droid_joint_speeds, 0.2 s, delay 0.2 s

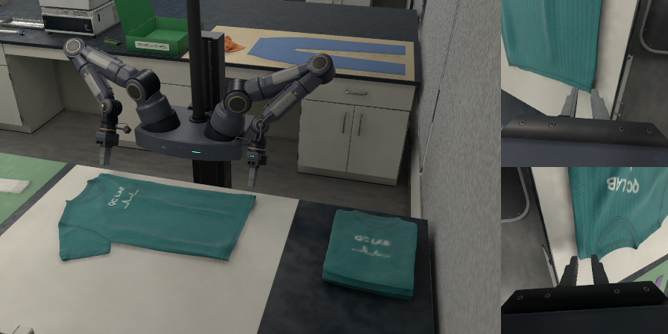R joints 103 55 58 153 -150 46 -15, 268 -304 60, 49 0 -87, 87 0 49, 22. L joints 105 49 58 152 -150 40 -15, 266 315 65, 49 -1 -87, -87 0 -49, 22. Torso joints 572. Base. Camera 1791 718 1128, -82 -22 -53, -26 97 0

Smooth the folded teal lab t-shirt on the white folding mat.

[0.00, 0.00, 0.00, 0.00, 0.00, 0.00, 0.00, 0.80, -0.01, -0.01, 0.01, 0.00, 0.02, -0.01, 0.00, 0.80, 0.001, 0.000, 0.000, 0.00]
